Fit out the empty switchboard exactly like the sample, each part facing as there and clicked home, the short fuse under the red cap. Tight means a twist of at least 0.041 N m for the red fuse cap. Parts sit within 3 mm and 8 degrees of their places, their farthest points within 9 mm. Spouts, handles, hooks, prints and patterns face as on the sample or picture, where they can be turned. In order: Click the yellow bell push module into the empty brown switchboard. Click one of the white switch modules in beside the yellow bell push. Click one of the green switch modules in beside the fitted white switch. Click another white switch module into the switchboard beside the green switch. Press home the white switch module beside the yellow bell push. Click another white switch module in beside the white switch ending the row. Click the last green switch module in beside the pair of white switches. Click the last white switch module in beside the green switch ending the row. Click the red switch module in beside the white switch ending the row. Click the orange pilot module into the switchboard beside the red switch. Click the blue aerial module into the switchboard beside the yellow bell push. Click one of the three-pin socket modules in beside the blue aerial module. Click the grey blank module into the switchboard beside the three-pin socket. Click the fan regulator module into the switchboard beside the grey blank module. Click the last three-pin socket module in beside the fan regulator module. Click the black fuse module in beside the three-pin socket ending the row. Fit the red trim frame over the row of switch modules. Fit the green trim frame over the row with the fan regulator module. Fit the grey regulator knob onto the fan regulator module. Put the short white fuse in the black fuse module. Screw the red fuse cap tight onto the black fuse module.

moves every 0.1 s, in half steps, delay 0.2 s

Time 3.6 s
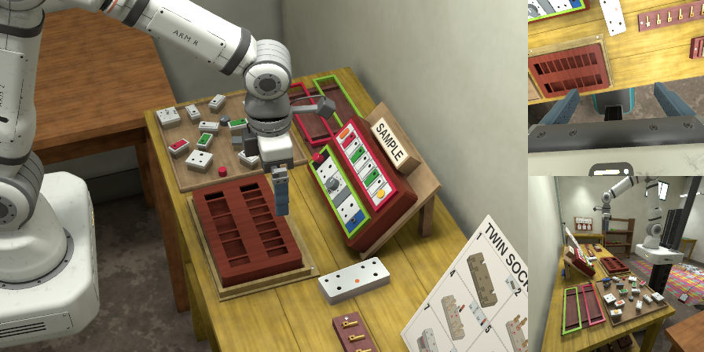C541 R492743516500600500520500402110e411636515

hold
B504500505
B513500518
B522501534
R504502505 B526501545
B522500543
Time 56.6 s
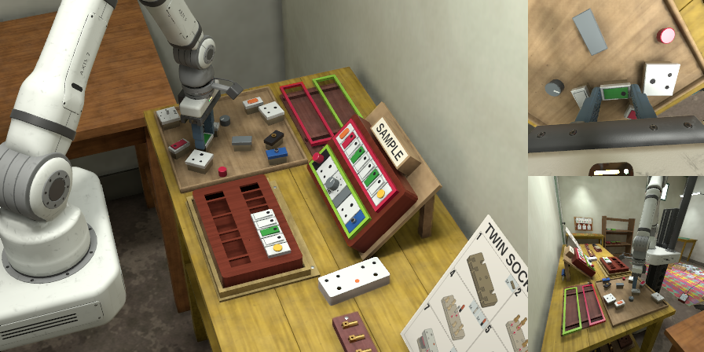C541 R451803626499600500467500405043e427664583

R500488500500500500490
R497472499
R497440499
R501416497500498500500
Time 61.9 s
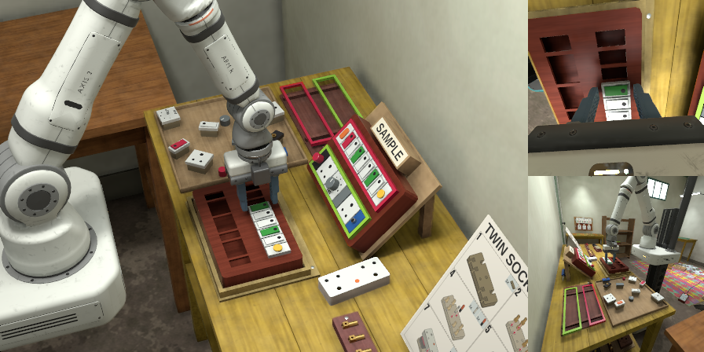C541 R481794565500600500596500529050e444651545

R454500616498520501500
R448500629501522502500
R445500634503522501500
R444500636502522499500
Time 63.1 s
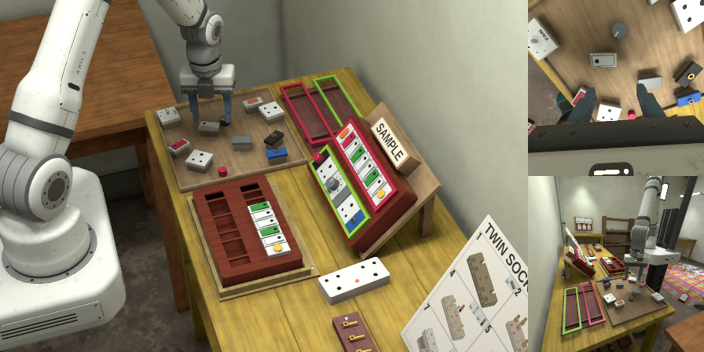C541 R455792632500600499600500491059e426661580

R499512503
hold
hold
R500500500
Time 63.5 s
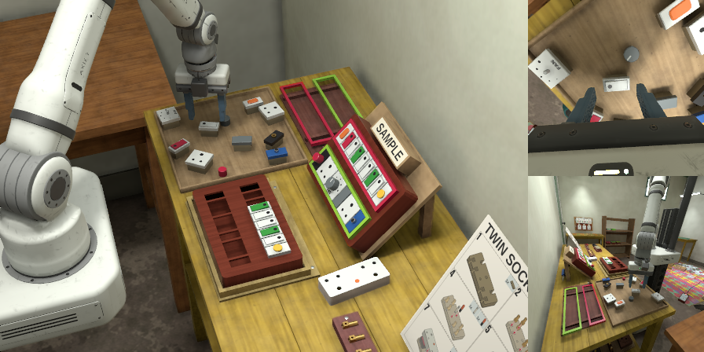C541 R452797639500600499599500487059e425666586

hold
R500506500
R500516500
R502524499
R501524502
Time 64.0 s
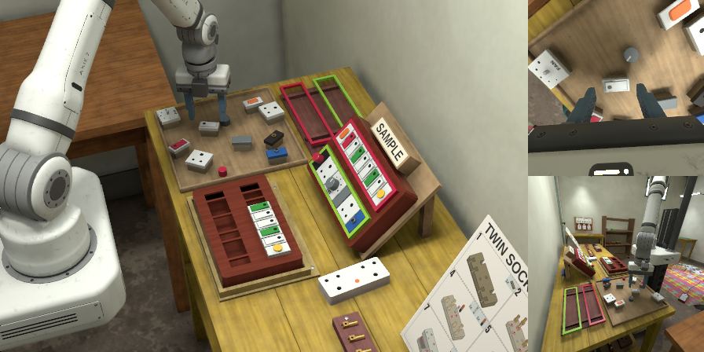C541 R452797639500600500599500487059e425666586

R500518500
R500512500
R500508500500500500460
R500502500500500500460
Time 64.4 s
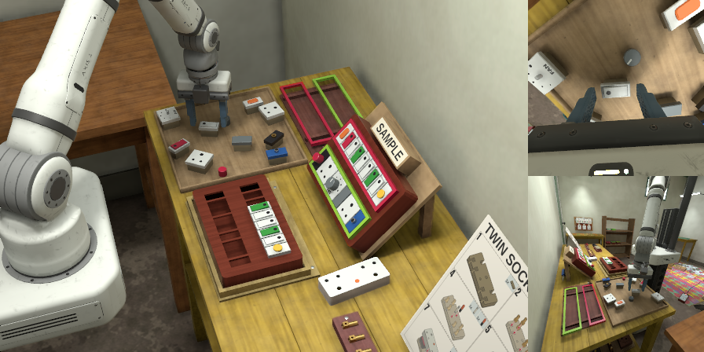C541 R452802639499600500599500487059e427669588

R500500500500500500460
R499498498500500500460
R500500500500500500490
R500500500500500500490
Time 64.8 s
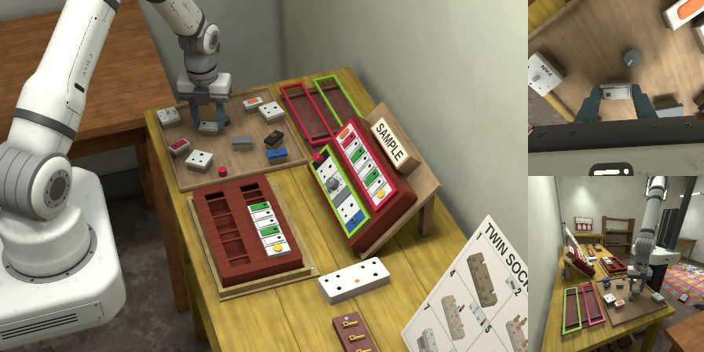C541 R452803639499600500599500487043e427669588

R500492500500500500490
R500480500
R500456500
R499426498
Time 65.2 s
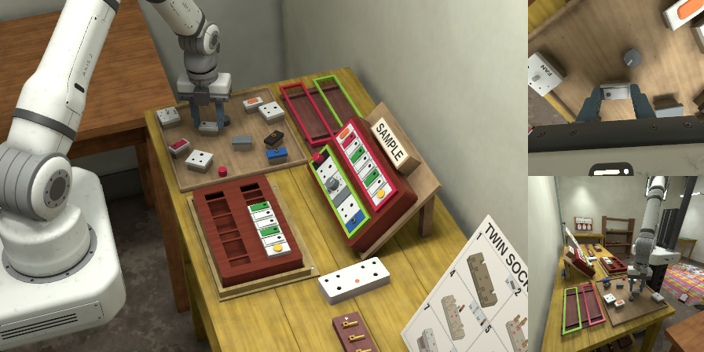C541 R452802639499600500599501487042e427669588

R501416491500508500500
R508430479500524500500
R516458459500546500500
R526482437500570500500
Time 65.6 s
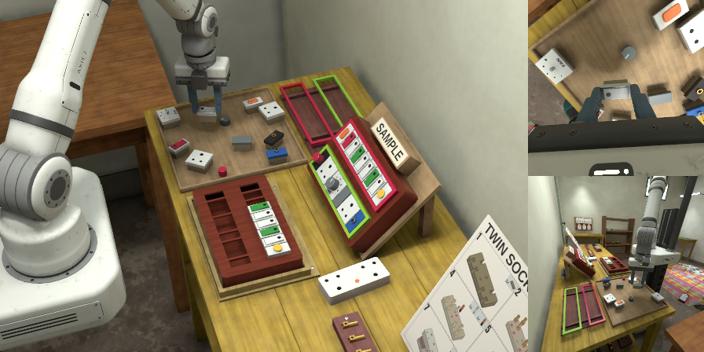C541 R452790639500600500599500485042e424662582

R533496420500588500500
R535500415500596500500
R537500414498598501500
R535500415498598501500
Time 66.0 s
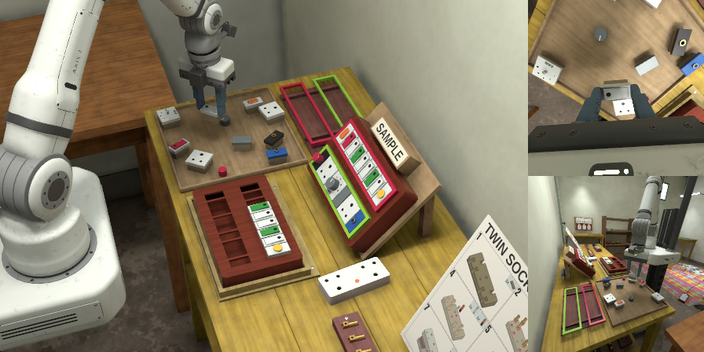C541 R457785627500600500583500445042e425656574

R535500413498598501500
R535500413500598500500
R536500412500598500500
R537500414499596498500
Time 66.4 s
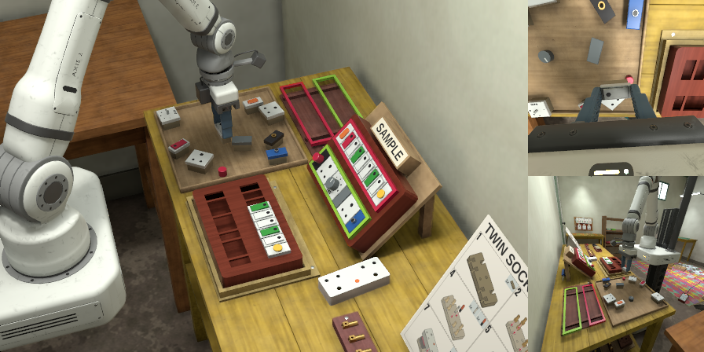C541 R464785610499600500530500405042e429651565

R535500415497596499500
R535500415498598501500
R535500413500598500500
R535500413500598500500
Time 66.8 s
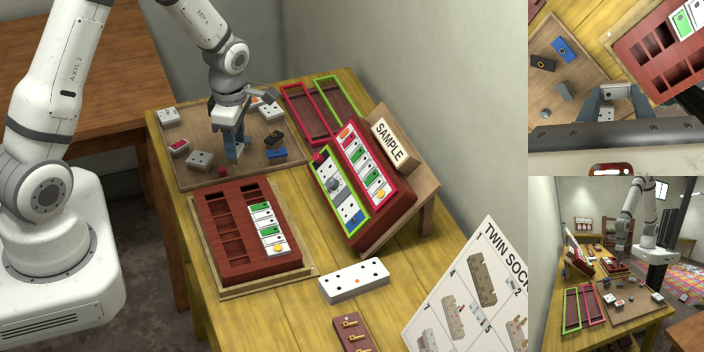C541 R471785593500600500464500407042e432648556

R531506420498588501500
R527514436498574501500
R519520456497552499500
R510518478499528498500
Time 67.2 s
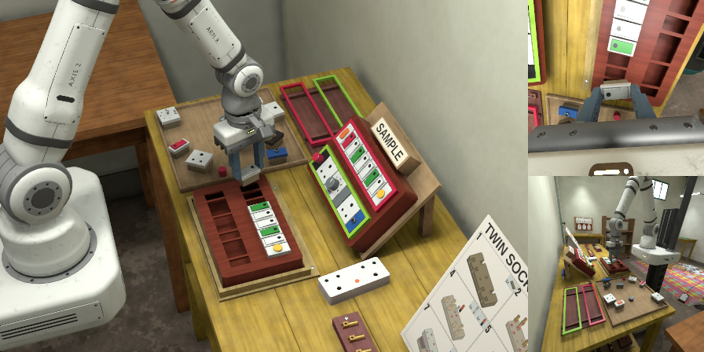C541 R477785576499600500414500448042e436647548

R502512493
R500506500
hold
hold
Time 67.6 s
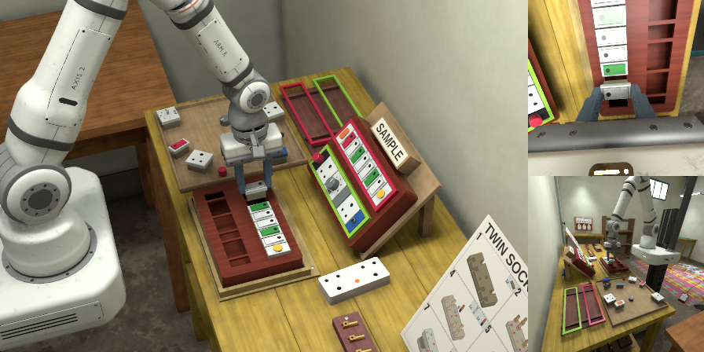C541 R480789570500600500404500471042e440648546

hold
R500508500
R500516500
R500518500
R500516500
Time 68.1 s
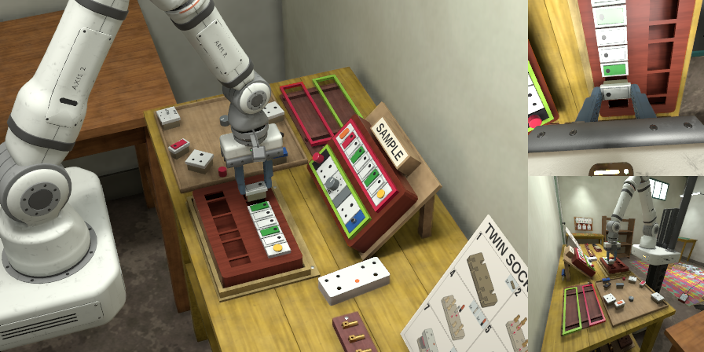C541 R480789570500600500404500470042e440649546

R500518500
R500524500
R500530500
R500532500
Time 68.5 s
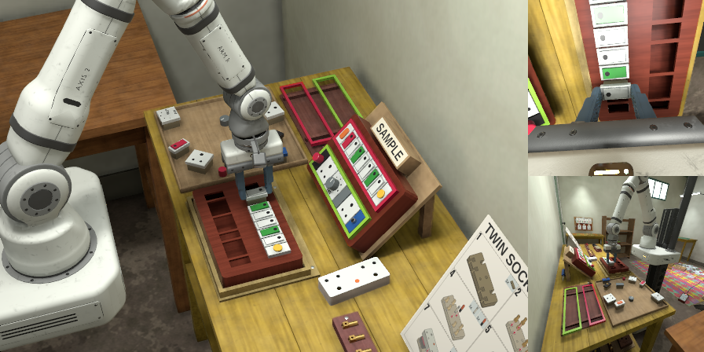C541 R480793570500600500404500470042e443651548

R500524500
hold
hold
R500524500
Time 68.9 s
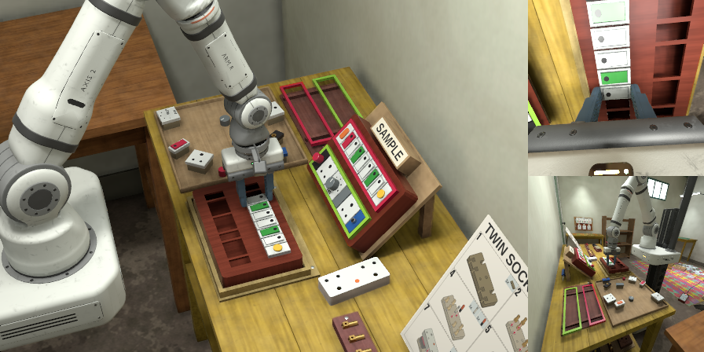C541 R480797570500600500405500470042e446653550

R500532500
R500536500
R500532500
R500514500
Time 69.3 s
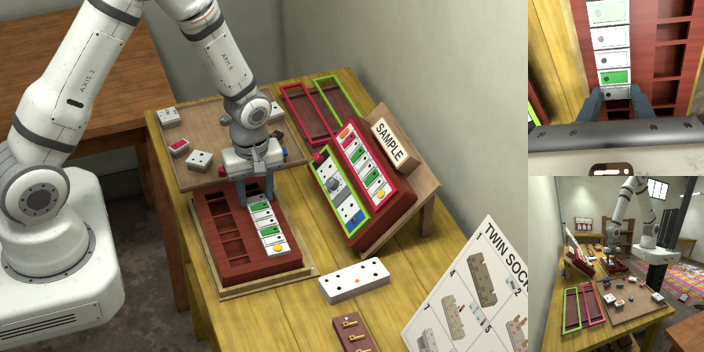C541 R480797570500600500404500470043e446654550

R500500500500500500510
R500496500500500500508
hold
hold
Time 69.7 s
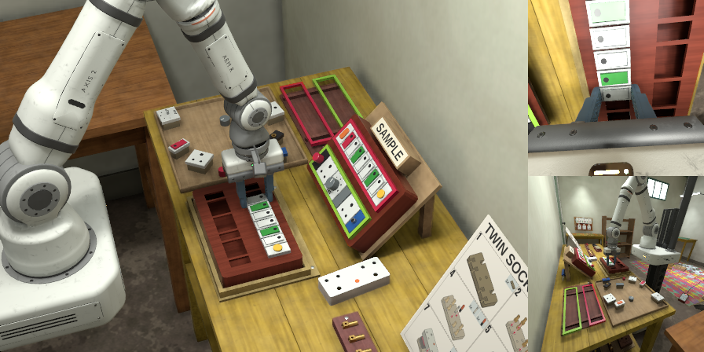C541 R480798570500600500404500470044e446654550

R500496500
R500486500
R498474501
R495466504500498500500
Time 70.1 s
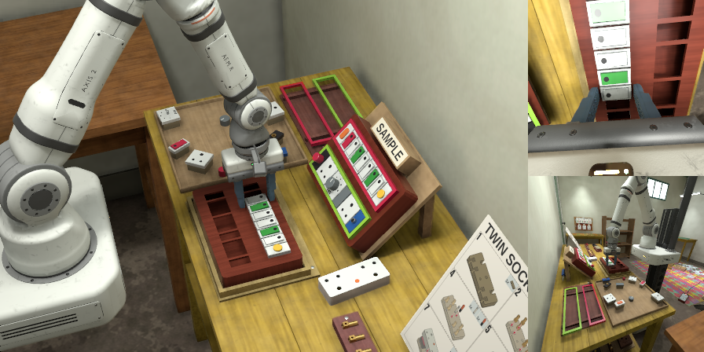C541 R480797570500600500404500470050e446654550

R488464514500496500509
R465476541501488502500
R439490571501482502500
R416500597498476501500
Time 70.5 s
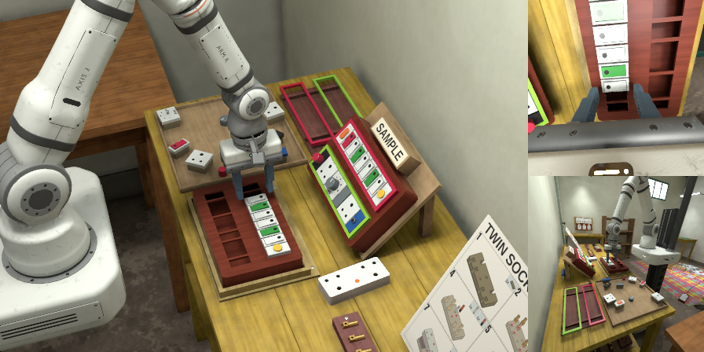C541 R479792571500600500405500469053e441650548

R408500610500472500500
R403500614500470500500
R401500615501470502500
R401502617501470502500
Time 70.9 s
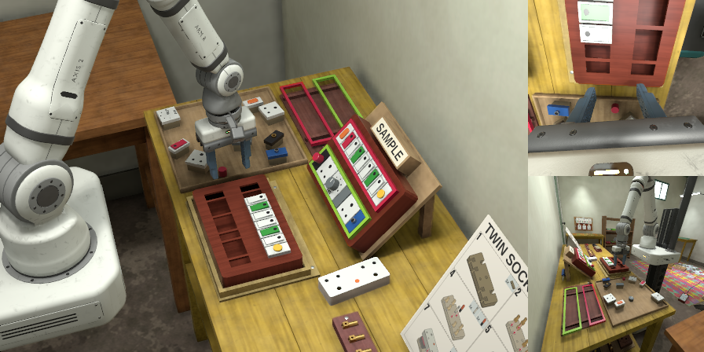C541 R464790588500600500411500455059e432649557

R405506613503470501500
R419520598502474499500
R435532578501480502500
R462532546501488502500
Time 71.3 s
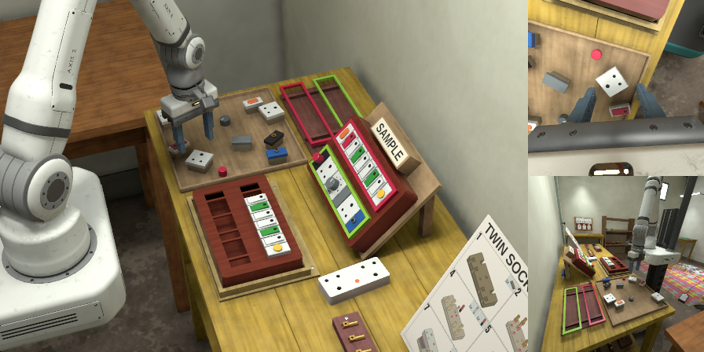C541 R445791611500600499422500438059e421651570

R483524520
R497512503
hold
hold
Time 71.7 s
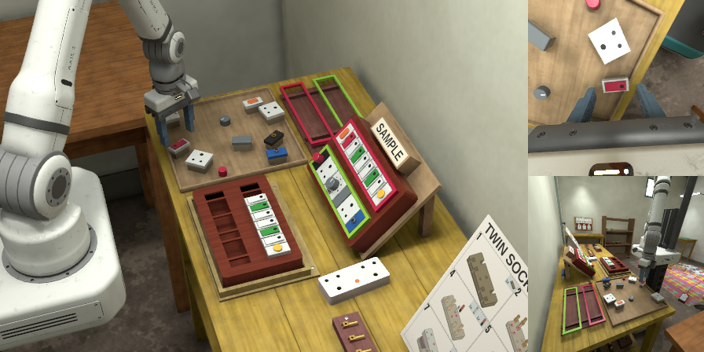C541 R436796622500600499428499430059e418657579

hold
R500510500500498500500
R501522502
R501528502
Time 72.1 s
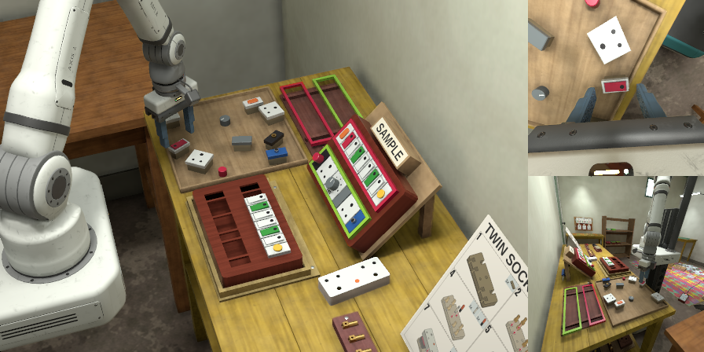C541 R436797622500600500428500430059e418657579

R501522502
R500514500
R500510500500500500460
R500504500500500500460
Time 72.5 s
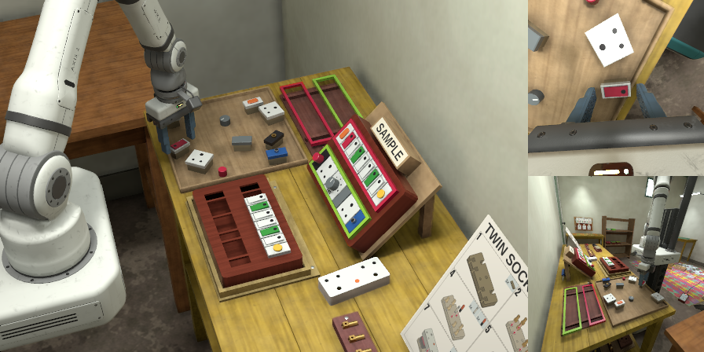C541 R436802622500600500429499430059e419660582

R500500500502500499460
hold
R500500500500500500460
R500500500498500501490
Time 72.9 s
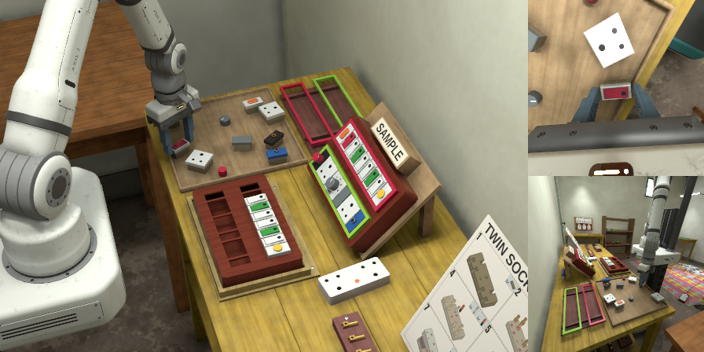C541 R436803622500600500429500430045e420661583

R500498500500500500490
R500488500500500500490
R500472500
R500440500
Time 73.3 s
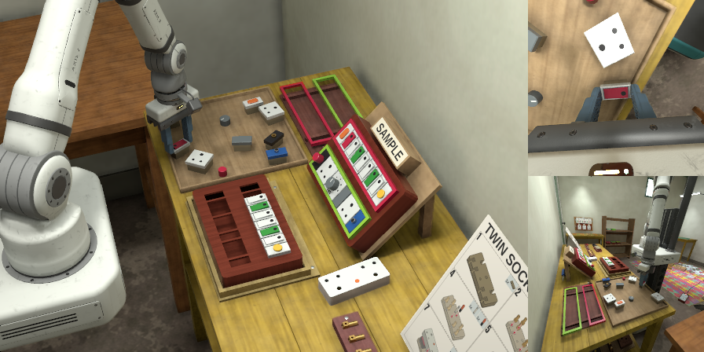C541 R436802622500600500429500430042e420660583

R501418496500496500500
R507420489500484500500
R518444477500468500500
R533472466500442500500
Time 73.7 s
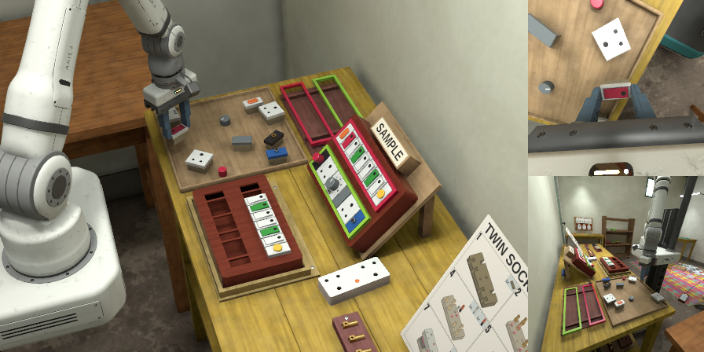C541 R437790622500600500430500428042e417654576

R545490452500422500500
R551498443500408500500
R553500443499404498500
R553500443499404498500
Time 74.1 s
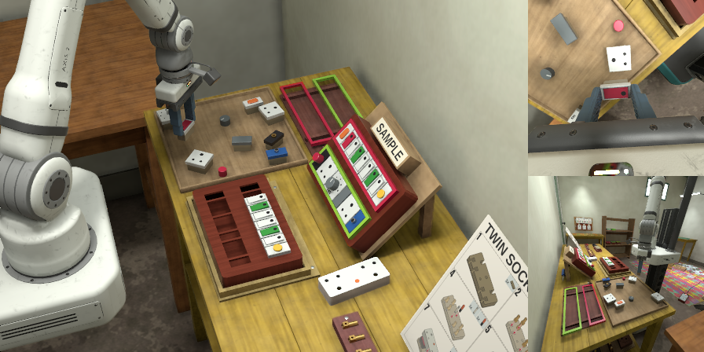C541 R443785614499600500466500406042e418649568

R550500441499404498500
R553500443500404500500
R553500443499402498500
R553500443499402498500
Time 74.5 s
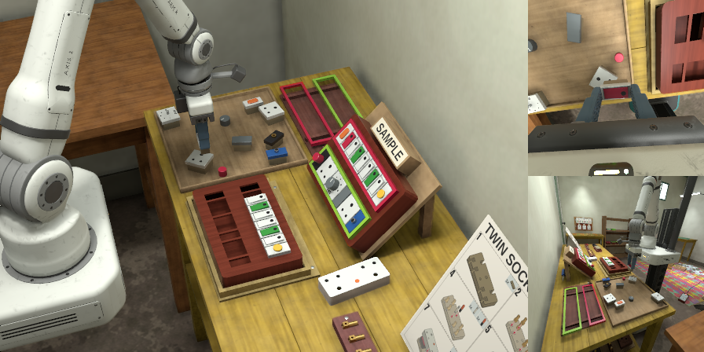C541 R454785603500600500531501405042e423647562

R552500441499402498500
R552500441497404499500
R553500443497404499500
R551500443500404500500
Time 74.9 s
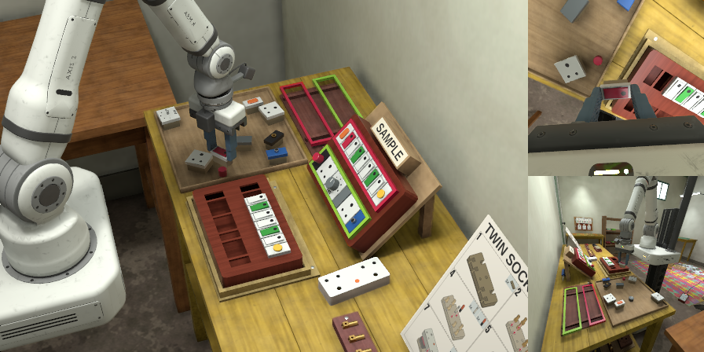C541 R464785591500600501583501445042e428647556

R551502443500406500500
R545510450500418500500
R534518462499434498500
R520520479499460498500
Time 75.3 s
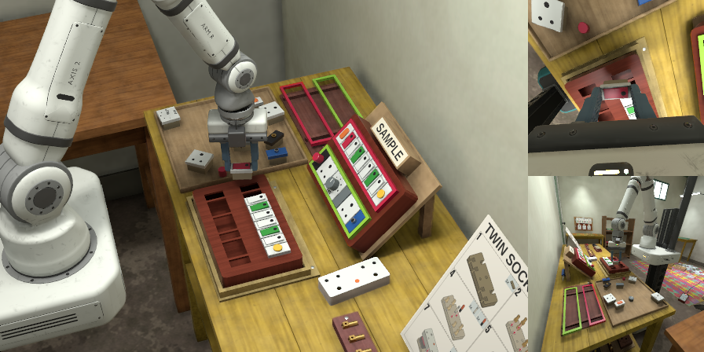C541 R474785580499600500600501506042e434647550

R508516491
R502508499500496500500
hold
hold
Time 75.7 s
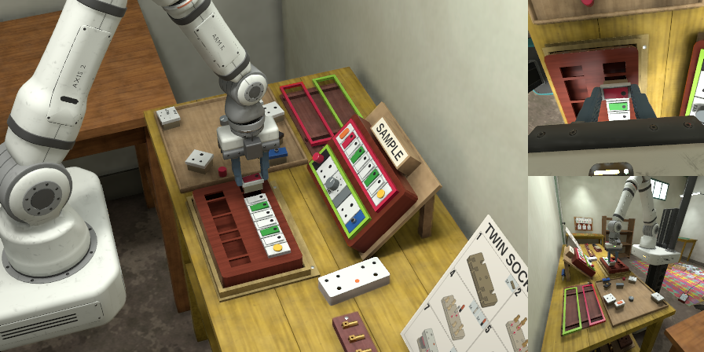C541 R478789576500600500596500529042e439649549

hold
R499508498
R499516498
R499520498
R500518500
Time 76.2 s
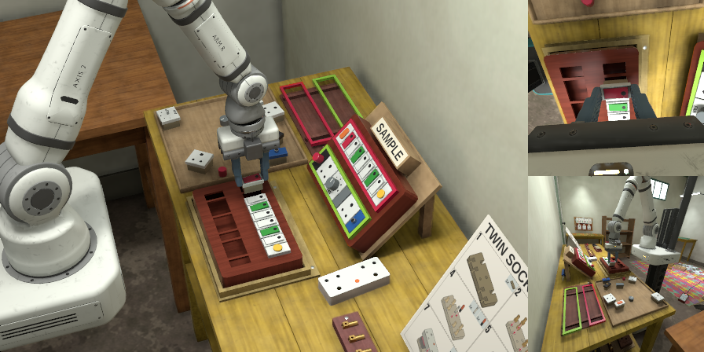C541 R478789576500600500595500530042e439649549

R500518500
R500522500
R500530500
R500534500
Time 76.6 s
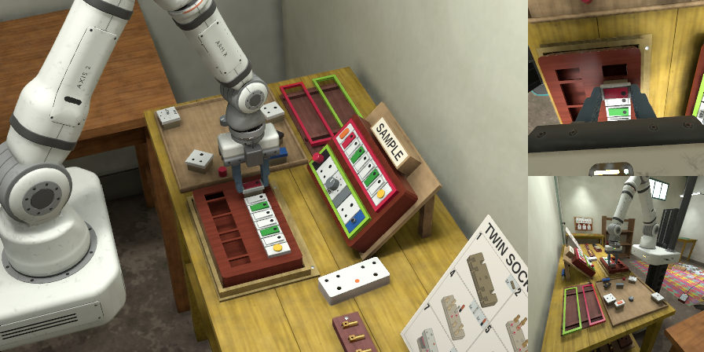C541 R478793575499600500595501530042e442651551

R500524500
hold
hold
R500524500
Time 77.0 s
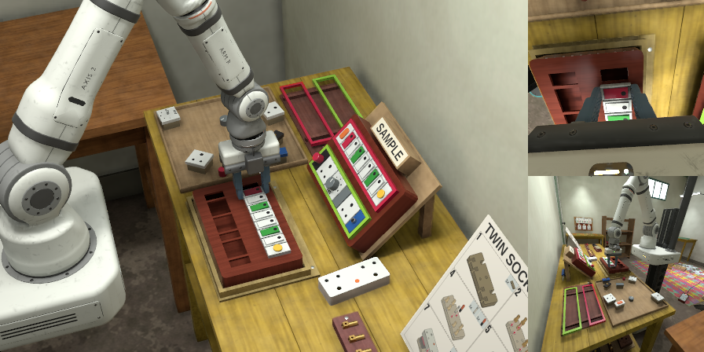C541 R478797576499600500595500530042e445654553

R500532500
R500536500
R500532500
R500514500
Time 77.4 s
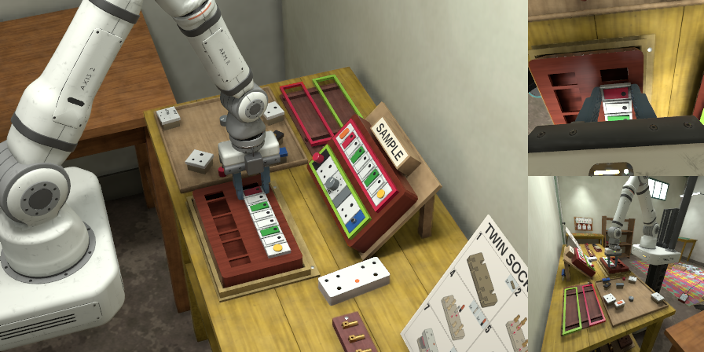C541 R478798576500600501595500530043e445654553

R500500500498502501510
R500496500498502501508
hold
hold
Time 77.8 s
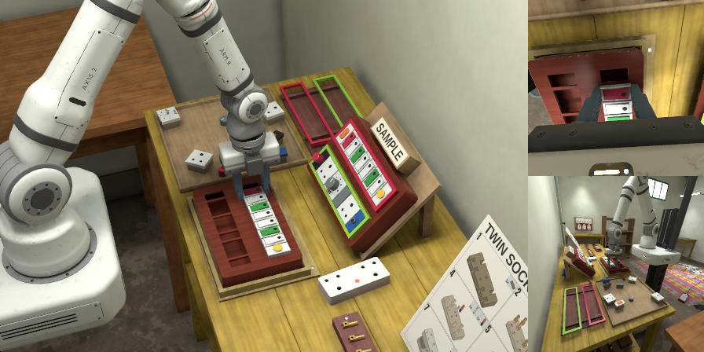C541 R478798576500600500596500529043e445654553

R500496500
R500488500
R500476500
R500464506
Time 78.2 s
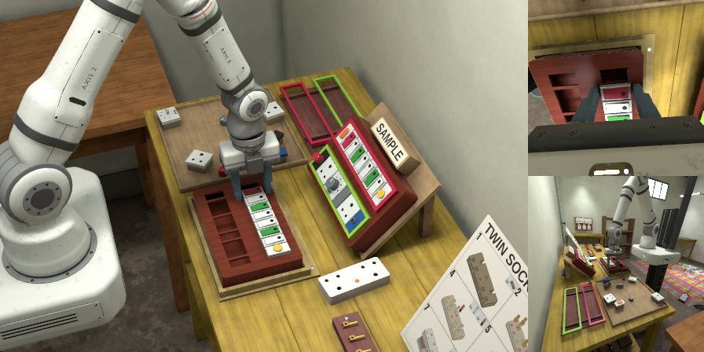C541 R478797576500600500596501529050e444654553

R499462517500498500509
R499474555
R495490594500496500500
R496500630500496500500
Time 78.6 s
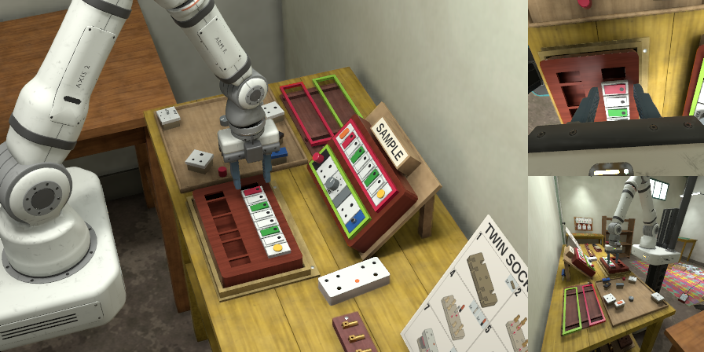C541 R478791578500600500596500530054e441651551

R496500647500496500500
R496498653502496499500
R496500653503494501500
R496500653
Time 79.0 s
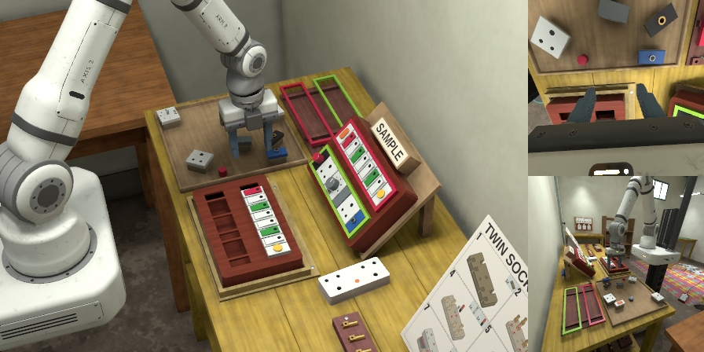C541 R477790604500600499595500532059e438655562

R496500653500496500500
R496500653500496500500
R494506649502494499500
R496520628
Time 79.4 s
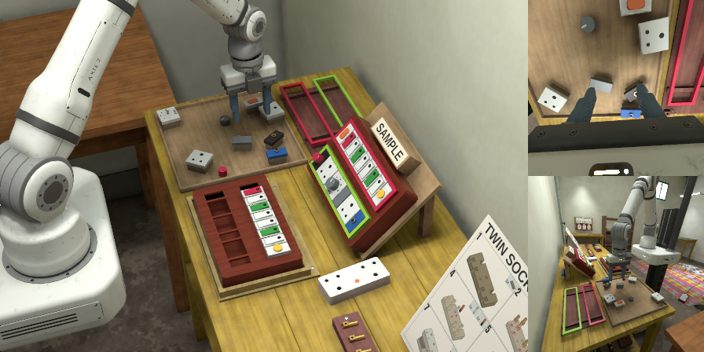C541 R477790634500600499594501535059e437665578

R497534600502496499500
R500534559
R502524525
R501510504
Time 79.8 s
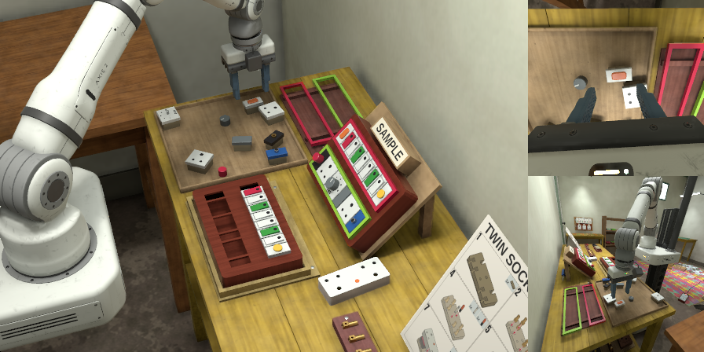C541 R476795658500600499593500538059e436681591

hold
hold
R502512499
R502522499
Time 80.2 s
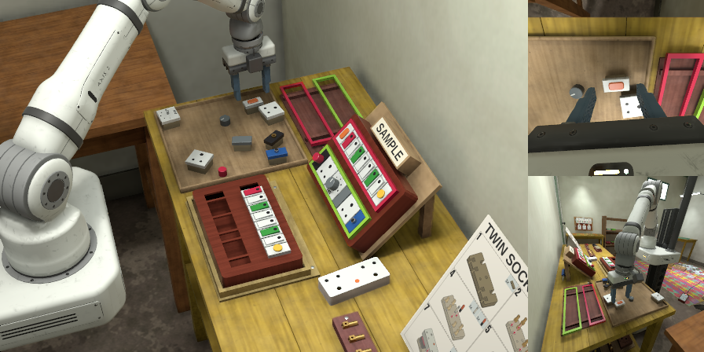C541 R476797659500600500593500538059e437685594

R500528500
R501522502
R500514500
R500510500500500500460
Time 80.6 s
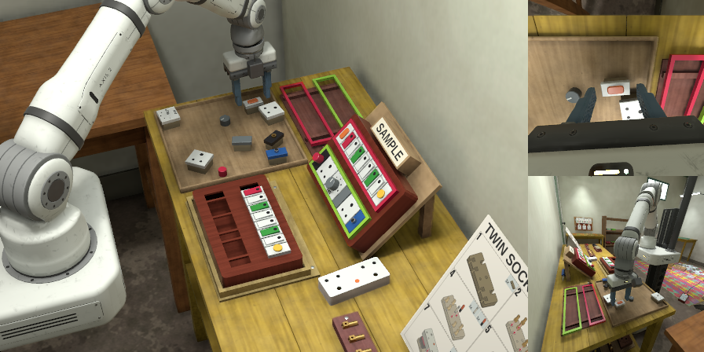C541 R476801659500600500593500538059e438687594

R500504500500500500460
R500502500500500500460
R500498500500500500460
R499500498500500500490
